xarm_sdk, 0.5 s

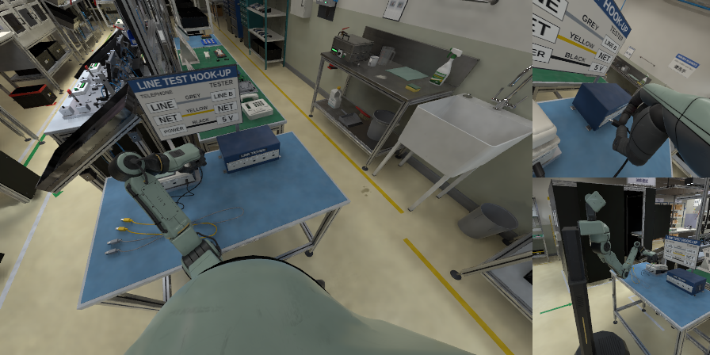R 650 153 190, 27 -23 -94, 54 -77 34, 0, tips 22 44 128, 25 66 130, 8 54 76, -14 51 67. Base. Head -12 50. Camera 105 -15 716, 63 -13 -77, -20 -98 0
arm.set_servo_cartesian([649.8, 153.2, 190.5, 159.8, -4.9, 36.6])
arm.set_gripper_position(0)
arm.move_thumb(21.8, 43.9, 127.6)
arm.move_index(24.9, 66.3, 130.4)
arm.move_middle(8.2, 54.1, 75.8)
arm.move_ring(-13.7, 51.3, 66.9)
base.move(0.0, 0.0, 0.0)
head.move(-11.5, 50.3)

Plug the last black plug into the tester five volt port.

arm.set_servo_cartesian([608.9, 36.4, 136.5, 154.8, -6.0, 23.0])
arm.move_thumb(25.1, 62.9, 117.1)
arm.move_index(28.9, 47.3, 117.5)
arm.move_ring(-13.7, 51.3, 66.8)
base.move(0.1, 0.0, 0.0)
